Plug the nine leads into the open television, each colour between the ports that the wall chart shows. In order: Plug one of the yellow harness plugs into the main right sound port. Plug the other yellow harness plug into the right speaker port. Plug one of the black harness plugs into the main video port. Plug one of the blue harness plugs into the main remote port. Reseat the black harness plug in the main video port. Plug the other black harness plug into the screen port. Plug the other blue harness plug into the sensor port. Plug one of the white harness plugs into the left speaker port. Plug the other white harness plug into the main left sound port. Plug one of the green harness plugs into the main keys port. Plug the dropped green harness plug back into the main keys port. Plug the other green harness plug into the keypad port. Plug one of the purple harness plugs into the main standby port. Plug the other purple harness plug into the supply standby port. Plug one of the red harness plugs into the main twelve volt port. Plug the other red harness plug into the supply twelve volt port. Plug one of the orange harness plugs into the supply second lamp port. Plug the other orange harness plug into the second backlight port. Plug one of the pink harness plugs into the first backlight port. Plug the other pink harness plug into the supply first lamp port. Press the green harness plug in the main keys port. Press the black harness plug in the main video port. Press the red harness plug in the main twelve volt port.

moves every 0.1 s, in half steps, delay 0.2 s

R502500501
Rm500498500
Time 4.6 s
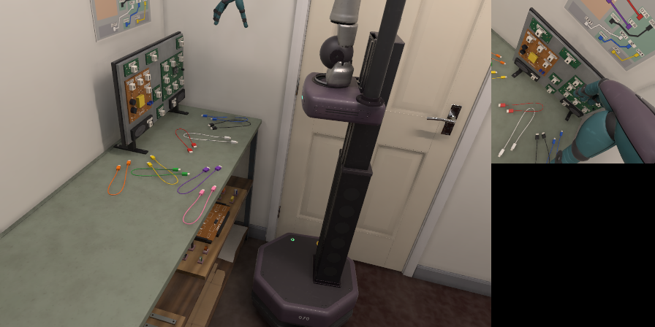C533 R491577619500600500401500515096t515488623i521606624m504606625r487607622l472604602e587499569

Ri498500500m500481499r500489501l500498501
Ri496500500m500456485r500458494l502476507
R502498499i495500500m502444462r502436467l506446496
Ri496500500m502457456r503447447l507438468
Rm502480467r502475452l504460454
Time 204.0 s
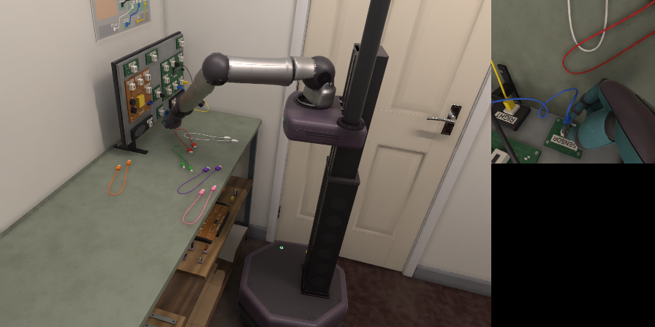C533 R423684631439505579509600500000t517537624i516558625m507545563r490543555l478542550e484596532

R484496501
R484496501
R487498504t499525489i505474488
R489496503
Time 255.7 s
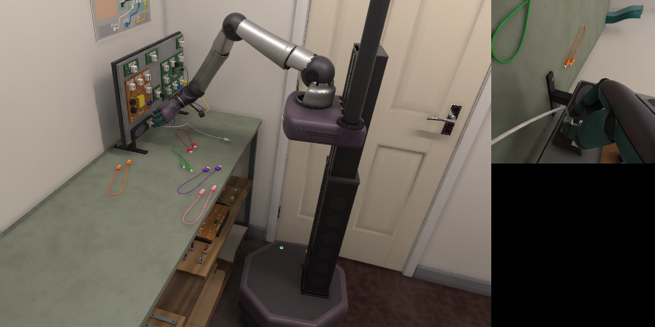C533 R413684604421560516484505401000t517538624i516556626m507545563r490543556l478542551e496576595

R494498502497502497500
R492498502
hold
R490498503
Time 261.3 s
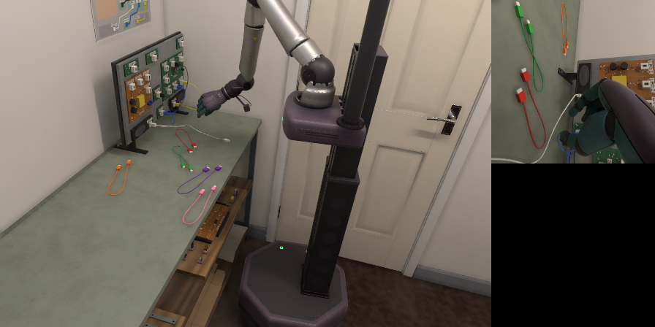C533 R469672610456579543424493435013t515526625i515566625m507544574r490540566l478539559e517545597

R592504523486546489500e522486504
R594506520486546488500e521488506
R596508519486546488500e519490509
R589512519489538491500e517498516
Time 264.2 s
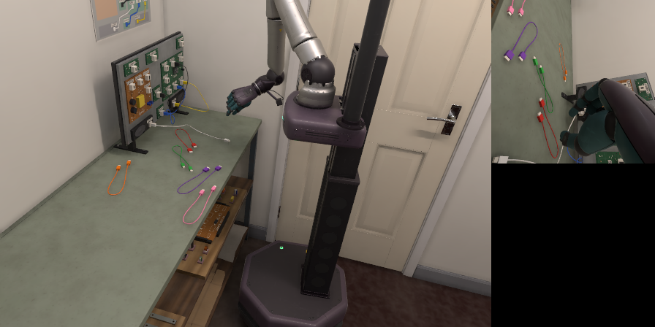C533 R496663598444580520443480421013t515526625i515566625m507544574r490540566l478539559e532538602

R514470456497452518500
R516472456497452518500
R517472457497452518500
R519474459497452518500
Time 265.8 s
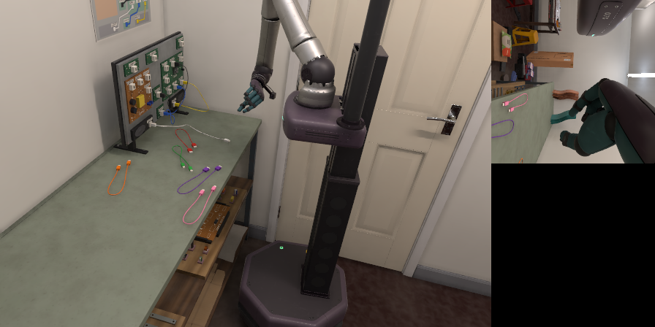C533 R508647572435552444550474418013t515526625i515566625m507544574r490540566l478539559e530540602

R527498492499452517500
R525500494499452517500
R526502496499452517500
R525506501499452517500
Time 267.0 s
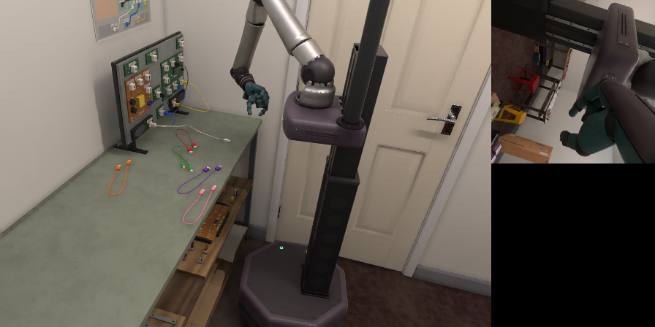C533 R520650573485539409598496482013t515526625i515566625m507544574r490540566l478539559e519546600

R499532532506450515500e474518491
R496534535506452515500
R491538538508452514500
R487540541510452514500
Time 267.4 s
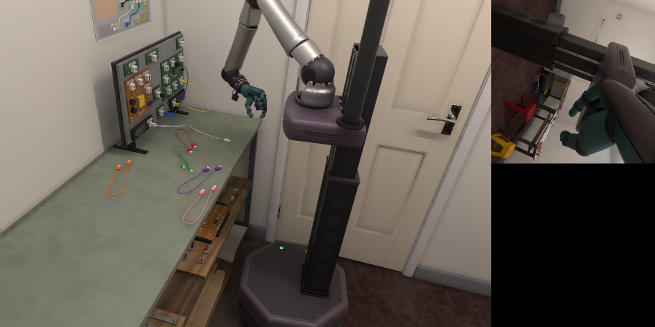C533 R521656578506541409600505509013t515526625i515566625m507544574r490540566l478539559e515549599

R482542543512452513500
R478546544512452513500
R471548548514452512500
R467550551514452512500
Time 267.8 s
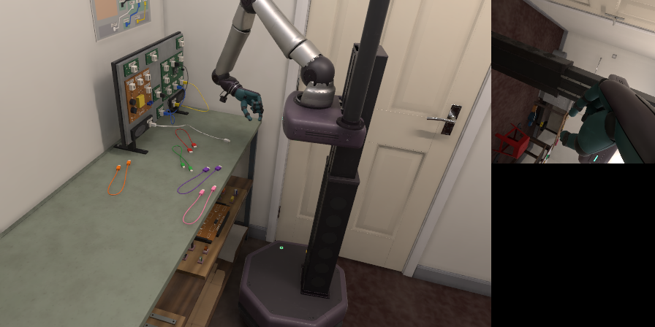C533 R519663586526547416593511535013t515526625i515566625m507544574r490540566l478539559e510552596

R460552554517452514500
R454554555519454513500
R446556558520454513500
R441558559522456512500e458544473
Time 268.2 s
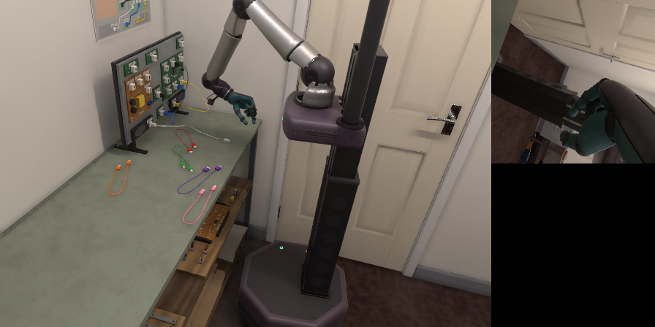C533 R513671595543556430579513559013t515526625i515566625m507544574r490540566l478539559e503557592

R435558561524456512500e458548471
R429560563526458511500e457554467
R423562565530458510500e455562461
R421564563530460510500
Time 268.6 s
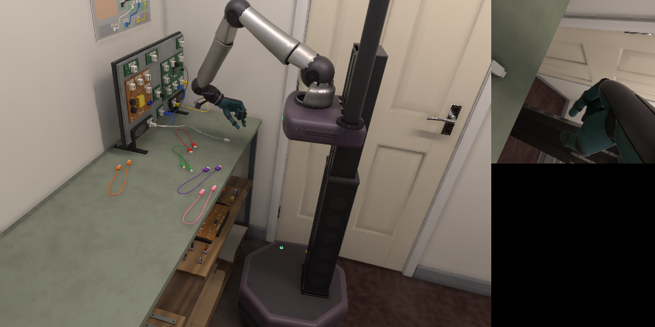C533 R503681606555567450562508578013t515526625i515566625m507544574r490540566l478539559e497565587

R428562553528466508500
R441556541521474506500
R464538525514486506500
hold
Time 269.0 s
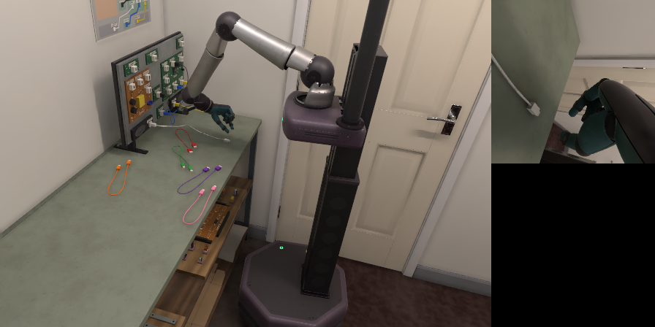C533 R492692616560575471545498589013t515526625i515566625m507544574r490540566l478539559e490576582

R497506503
hold
R502500499
hold
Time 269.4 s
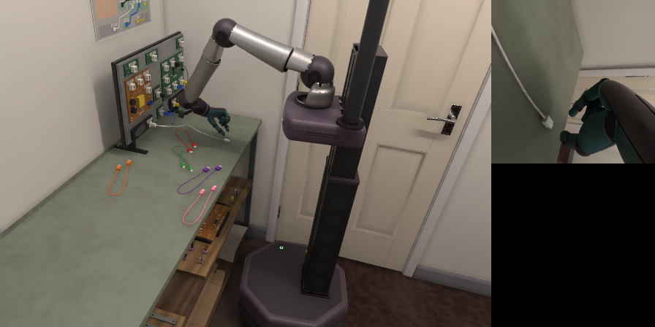C533 R489694617559577476543496590013t515526625i515566625m507544574r490540566l478539559e489578580

R502508499498496494500t500499500i500501500
R502520499494492487500
R499534498490486480500
R499542498489484476500
R499544496490486480500
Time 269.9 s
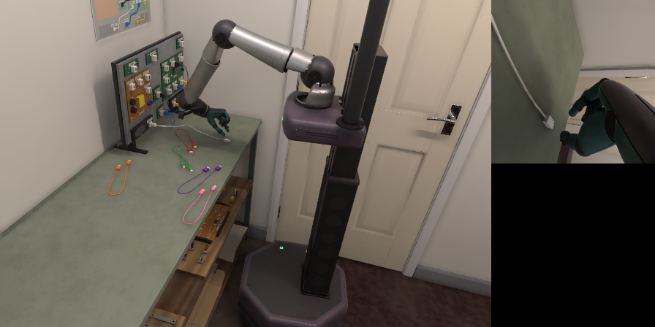C533 R489696617563574476540496591014t515526625i515567625m507544574r490540566l478539559e488583580

R501542498
R501532498496496495500t500507500i500495500
R502520499
R500510500i500495500
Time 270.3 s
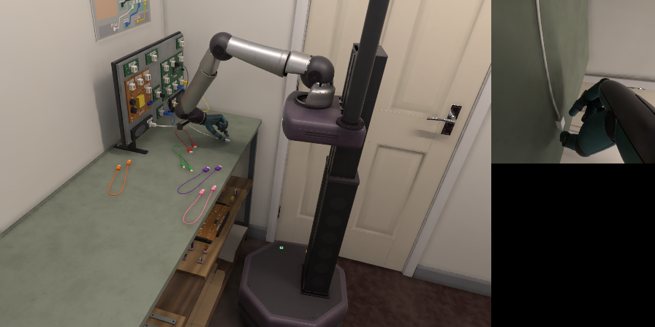C533 R489703617572566477533497594015t515526625i515567625m507544574r490540566l478539559e486593580

Rt500506500i500494500
Rt501506500i500495500
Rt502506500i501494500
Rt501507499i501492499
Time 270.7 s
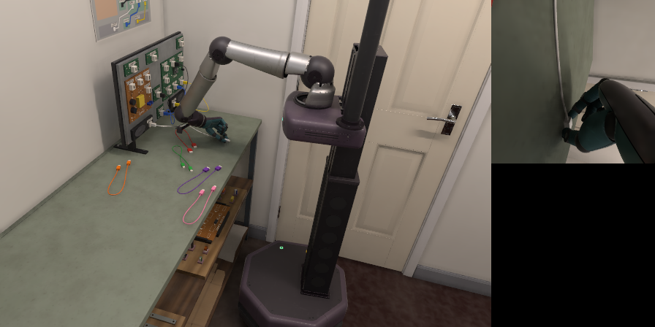C533 R489705617572565477533497594004t514533625i515562626m507544574r490540566l478539559e486594580

Rt502505498i501494498
R504496499t502509496i502489496m500500498r500500498l500500498
R504490499t502513495i502485494m500500497r500500497
R502476499l501500497
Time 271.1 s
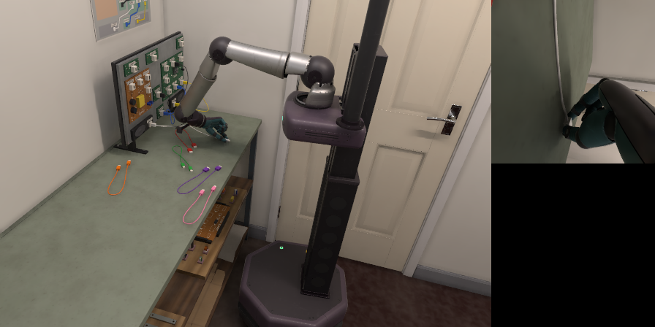C533 R489705617572565477533497594001t514536625i515560626m507544574r490540566l478539559e486594580

R502462499t501510497i501491497m500500497r500500497
R502462499t501506498i501495498m500500497r500500497l501501498
R502472499t501507498m500500497l500500498
Ri501494498m500500497r500501498l500500498
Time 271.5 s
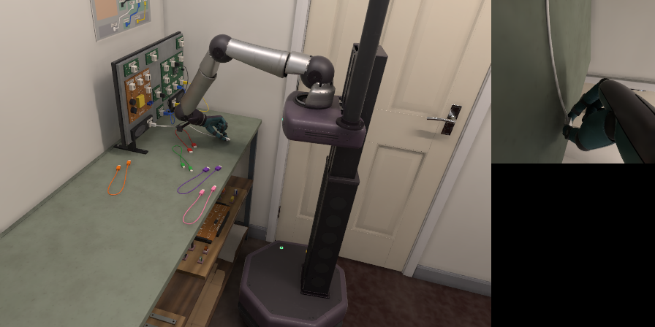C533 R489701617572566477533497594001t514535624i516558626m507544570r490540562l479540556e486589579

Rm500500497r500501498l500501498
hold
hold
R501484496496494499500t502510497i502490497r499501499e503484503
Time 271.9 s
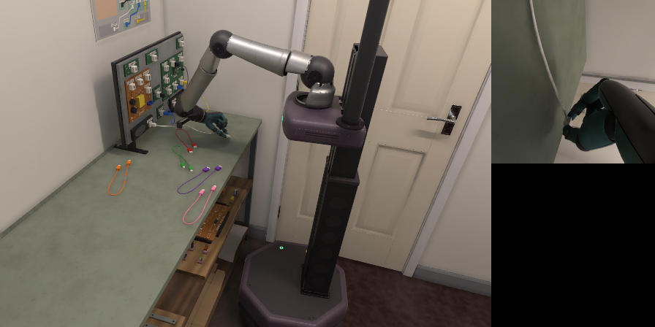C533 R489699617572566477533497594001t514535624i516559625m507544566r490541559l479541554e486588579

R500468492491486497500t502513496i502487496m500501498r499501498l500500499e506466498
R500460485486474494500l500500498
R503462480479466494500t502514496m500501498r500501498
R504466478476460490500m500500498
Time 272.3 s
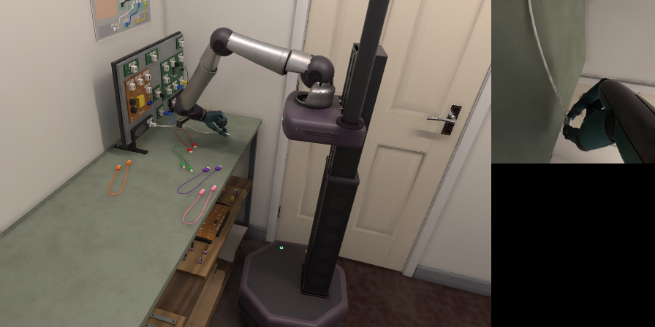C533 R489695616574564479527501596001t514536624i516559626m507545565r490542558l478541553e487584579

R506468477476458488500
R506472477475458487500
R505474475477458486500
R505476475477458486500
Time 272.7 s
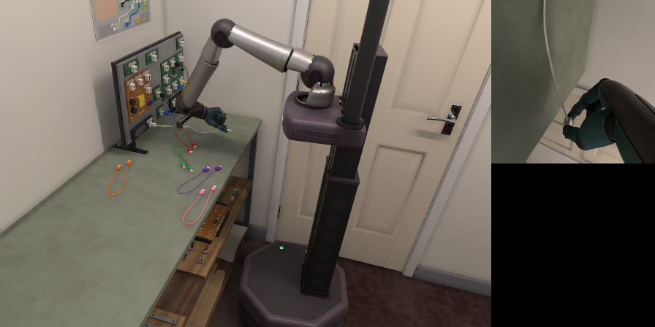C533 R490690613581557489505513599001t514536624i516559626m507545563r490542557l478541552e488576575

R506476477477456486500e510462484
R506476477479456485500e511464486
R506476477479456485500
R506478477481458485500
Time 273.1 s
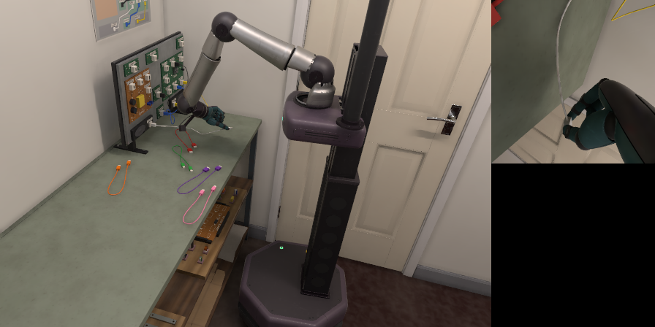C533 R491685610587550502483526595001t514536624i516559626m507545563r490542557l478541552e489570572

R506480479480458483500
R504480480482456482500
R504482480482456482500
R503480480484456482500
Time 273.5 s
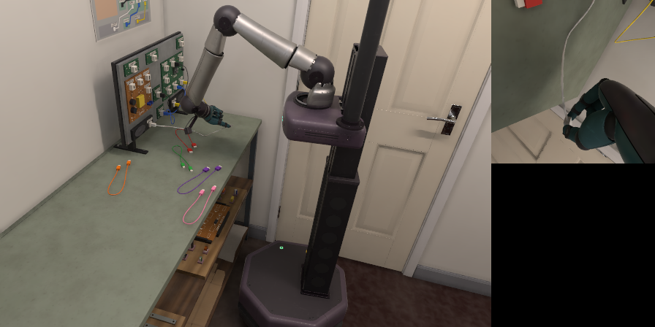C533 R491682607589543518464538585001t514536624i516559626m507545563r490542557l478541552e491565569

R505482482484456480500
R503482482485456479500
R503482482485456479500
R502482485487456479500
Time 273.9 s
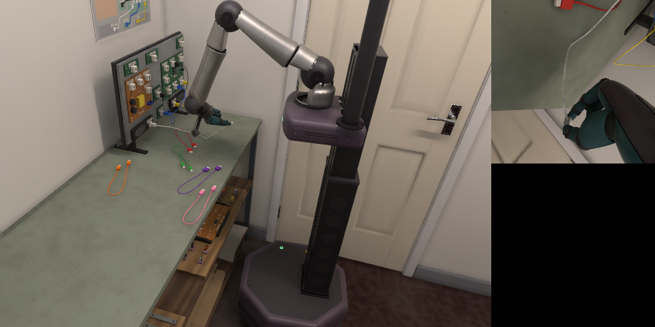C533 R491679604586536537449550570001t514536624i516559626m507545563r490542557l478541552e492561566

R502482485487456479500e510478491
R502484487487456479500
R500484487489456478500
R499484490489456478500
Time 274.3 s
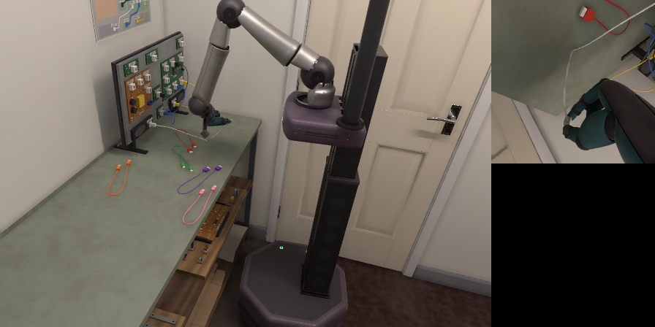C533 R491676602578529555441561552001t514536624i516559626m507545563r490542557l478541552e493557564

R499484490491454478500
R498484492494454479500
R496486493494456479500
R494486495496456478500
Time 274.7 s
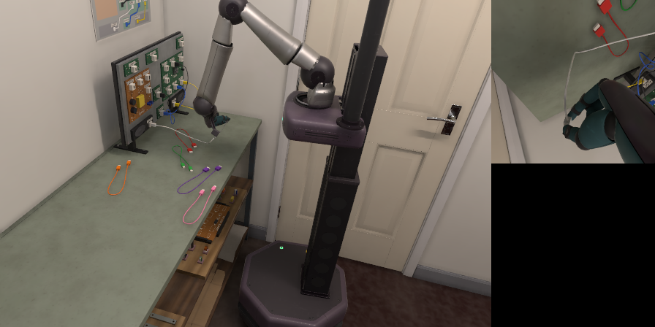C533 R490673601565523572438571533001t514536624i516559626m507545563r490542557l478541552e495554561

R495486497495456476500
R494486500497454476500
R494486502497456476500e509486495
R490486503499456477500e508488498
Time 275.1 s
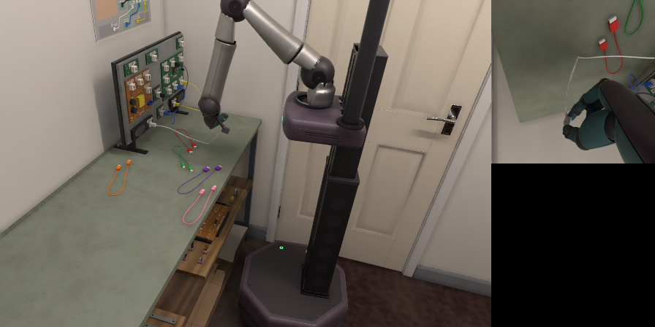C533 R488671601548518586442580516001t514536624i516559626m507545563r490542557l478541552e496551559

R487488506499456477500
R486488508499454477500
R484488511501454477500
R484488515504454478500
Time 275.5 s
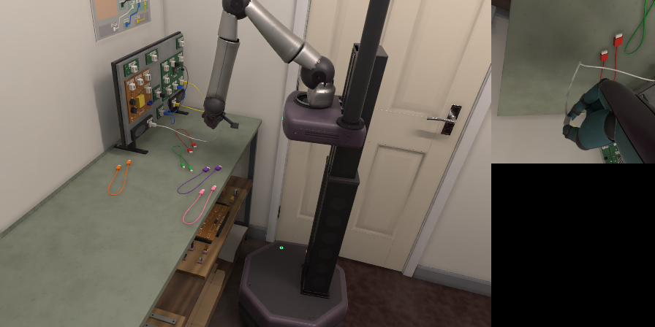C533 R485669602527514595450587502001t514536624i516559626m507545563r490542557l478541552e498549558

R479488519504454478500
R475488522504456478500
R472490525506456477500
R469490530506456477500
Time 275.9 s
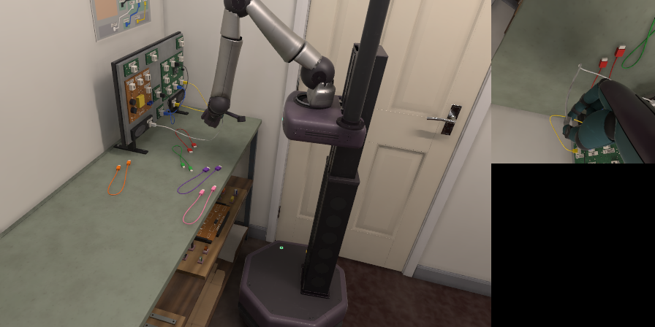C533 R480667605504510599463592492001t514536624i516559626m507545563r490542557l478541552e499547557

R465492536508454477500
R458490542508454477500
R452492548510454478500
R442492557510456478500
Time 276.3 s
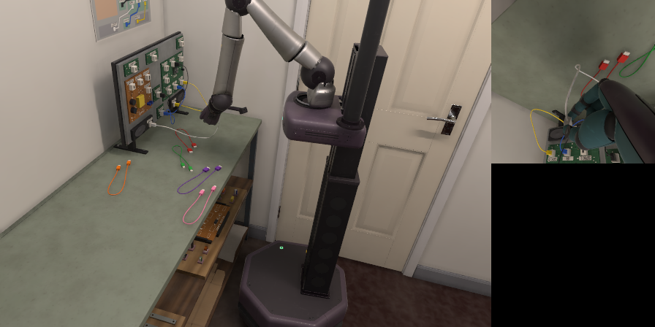C533 R474665610480507598477597489001t514536624i516559626m507545563r490542557l478541552e500547559

R434494566511456480500
R421496578511458480500i502485495r500501499l500501499
R412498589511460482500t502517494i503482493
R403500596508466485500t502519493i504480492
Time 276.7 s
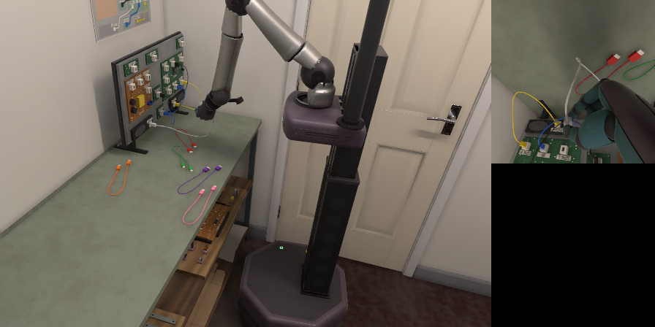C533 R462664619457505590492599491001t514536624i516559626m507545563r490543557l478541551e499548563

R398500599507474489500t502522491i504478490
R399502601t503525490i504476489
R400504599t505527488i502474487
R409504588t509526489
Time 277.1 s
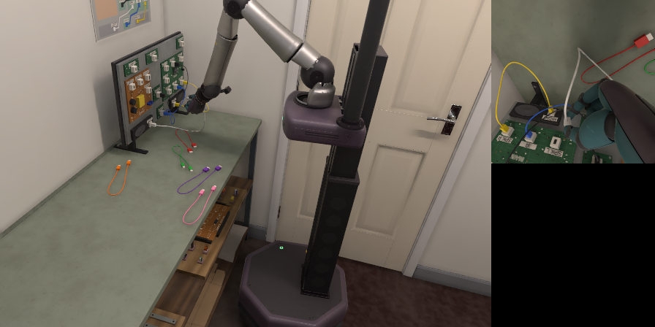C533 R445665635444504583500600495000t510537624i520557625m507545563r490543556l478542551e497553569

R426504572t511526489
R453500545i504475488
R477500521
R493498506
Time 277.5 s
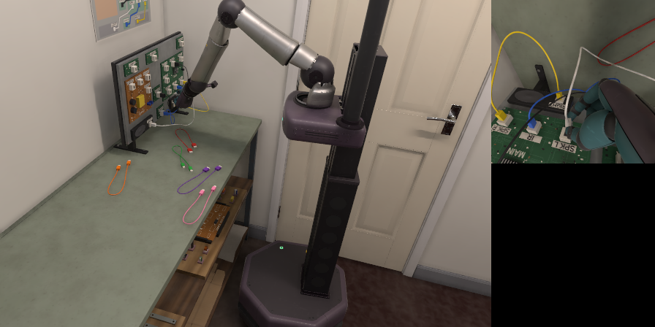C533 R432666648444504582500600495000t511537624i517557625m507545563r490543556l478542551e493561572

Rt508520493i503482493
Rt507513496i501489496
hold
Rt504514496
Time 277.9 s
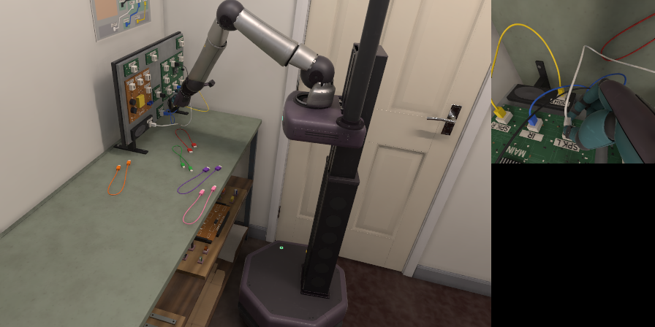C533 R431665649443505582500600495000t515536625i518558626m507545563r490543556l478542551e493562572

hold
R502498501
Rt500513495
hold
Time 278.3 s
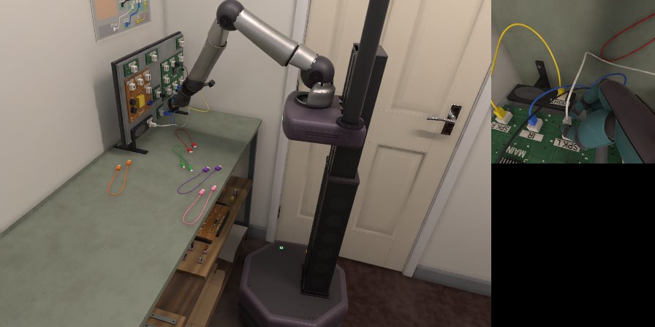C533 R431666649443505582500600495001t517536625i516559625m507545563r490543556l478542551e493562572

hold
hold
hold
R502500499504498493500
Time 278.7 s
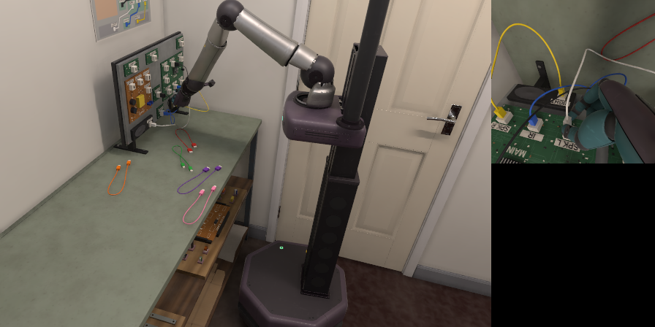C533 R431665649443505582500600495001t516536624i516559625m507545563r490543556l478542551e493562572

R502500499509496487500
R500500500514494483500
R498498499514494483500
R496496501511496488500t500513496i502487496
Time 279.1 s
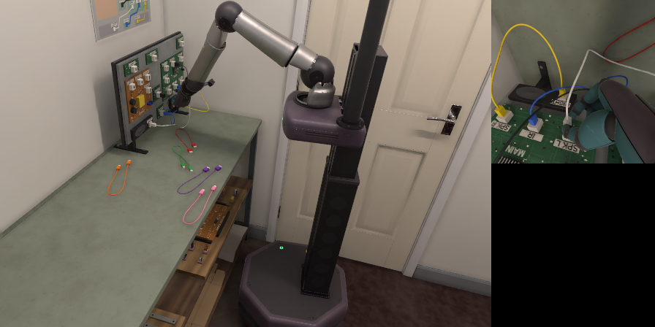C533 R431666649442505581506600498001t516536624i516559625m507545563r490543556l478542551e491564567

hold
R497498503
hold
R496500501
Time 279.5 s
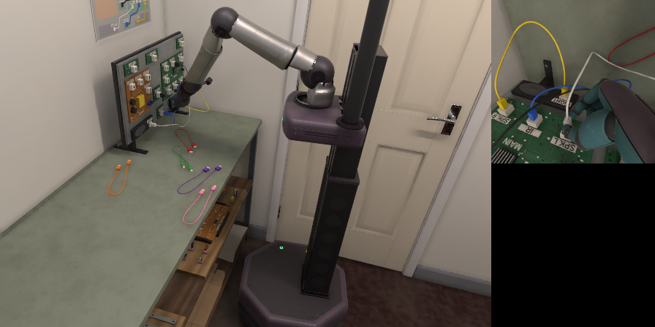C533 R430665649441504581511599503001t515536624i516559626m507545563r490543556l478542551e488566562

R494498502
R494498502501500498500
R493496504503500495500
R491496505502500493500t501514495i503485494e487528464
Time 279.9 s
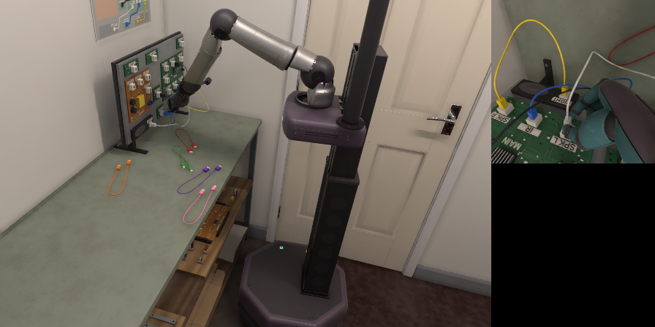C533 R429666649441504581511599503001t515536624i516559626m507545563r490543556l478542551e488568560

R489496503t500516494i503482493e490524472
R485494505503500495500t500519493i503480492e496512493
R485496505t500522491i503478491e500502508
R487496504501500498500t501524490i505476489e501500516
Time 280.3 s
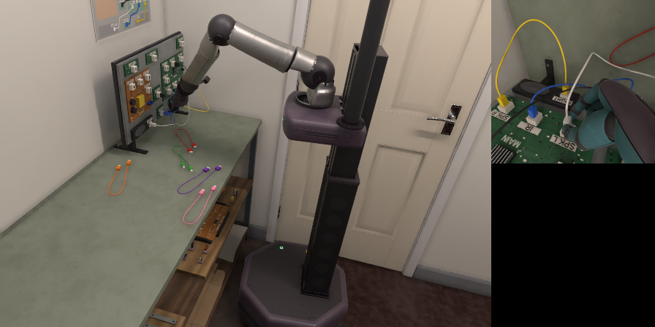C533 R428665649442505581515599504000t516536624i516558625m507545563r490543556l478542551e486571556

R489498505t500527489i503473488e502498512
Rt499528488i497475488
Rt501527488
R490500503500498500500
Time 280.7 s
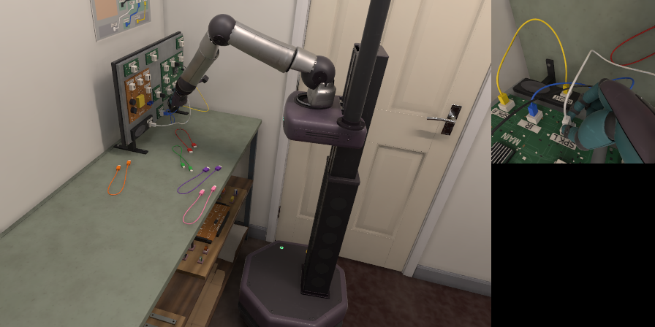C533 R427665650442506581516599505000t516536624i517558625m507545563r490543556l478542551e486571557

hold
R492498502
hold
hold
